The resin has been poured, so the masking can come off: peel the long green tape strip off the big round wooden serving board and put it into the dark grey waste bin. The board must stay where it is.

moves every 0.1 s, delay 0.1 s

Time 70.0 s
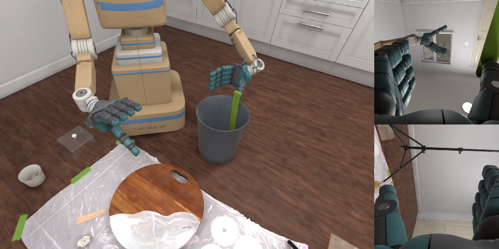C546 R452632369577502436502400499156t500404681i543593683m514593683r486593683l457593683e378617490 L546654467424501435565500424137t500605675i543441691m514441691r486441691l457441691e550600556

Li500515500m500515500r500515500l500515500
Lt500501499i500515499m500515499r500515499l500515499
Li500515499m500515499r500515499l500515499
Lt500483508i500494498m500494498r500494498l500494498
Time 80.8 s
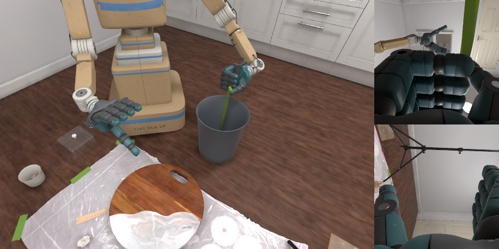C546 R452632369577502436502400499156t500404681i543593683m514593683r486593683l457593683e378617490 L546654467424501435565500424009t500565682i543530619m514530619r486530619l457530619e550600556

hold
hold
hold
hold
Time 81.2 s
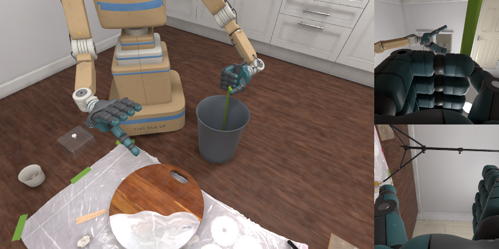C546 R452632369577502436502400499156t500404681i543593683m514593683r486593683l457593683e378617490 L546654467424501435565500424009t500565682i543530619m514530619r486530619l457530619e550600556

hold
hold
hold
hold
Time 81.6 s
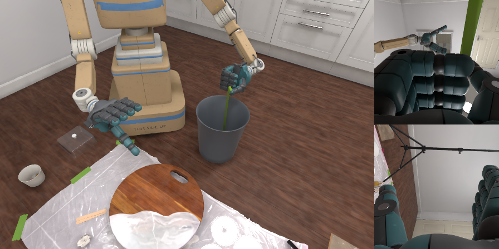C546 R452632369577502436502400499156t500404681i543593683m514593683r486593683l457593683e378617490 L546654467424501435565500424009t500565682i543530619m514530619r486530619l457530619e550600556

hold
hold
hold
hold
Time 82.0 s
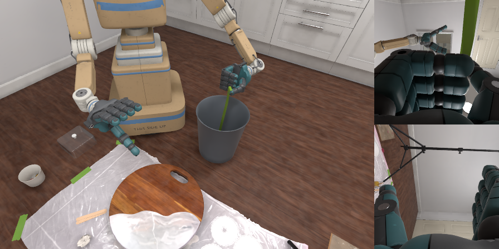C546 R452632369577502436502400499156t500404681i543593683m514593683r486593683l457593683e378617490 L546654467424501435565500424009t500565682i543530619m514530619r486530619l457530619e550600556

hold
hold
hold
hold
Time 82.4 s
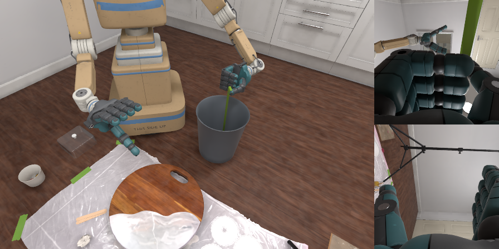C546 R452632369577502436502400499156t500404681i543593683m514593683r486593683l457593683e378617490 L546654467424501435565500424009t500565682i543530619m514530619r486530619l457530619e550600556

hold
hold
Lt500491503i500501507m500501507r500501507l500501507
Lt500462508i500498536m500498536r500498536l500498536
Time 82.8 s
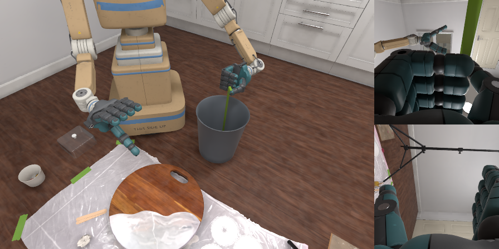C546 R452632369577502436502400499156t500404681i543593683m514593683r486593683l457593683e378617490 L546654467424501435565500424009t500565682i543530619m514530619r486530619l457530619e550600556

Lt500432503i500479563m500479563r500479563l500479563
Lt500409487i500459563m500459563r500459563l500459563
Lt500412473i500459540m500458540r500458540l500459540
Lt500426469
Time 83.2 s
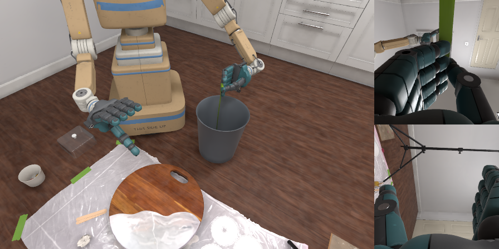C546 R452632369577502436502400499156t500404681i543593683m514593683r486593683l457593683e378617490 L546654467424501435565500424000t500517692i543505687m514505687r486505687l457505687e550600556

Lt500442470
Lt500462478i500519494m500514495r500514495l500519494
Lt500481488i500580447m500579445r500580443l500579449
Lt500499495i500589366m500586364r500587364l500592371
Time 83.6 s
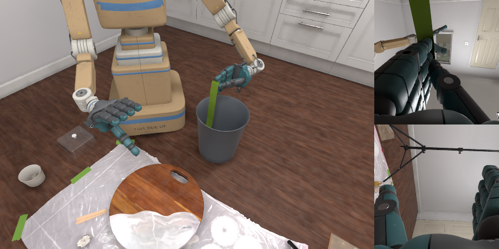C546 R452632369577502436502400499156t500404681i543593683m514593683r486593683l457593683e378617490 L546654467424501435565500424000t500494687i543484696m514484696r486484696l457484696e550600556

Lt500506496i500561335m500557333r500554330l500561331
Lt500494492i500536330m500531328r500532327l500540328
Lt500474492m500503345r500504344l500512345
Lt500451496i500495369m500489367r500486362
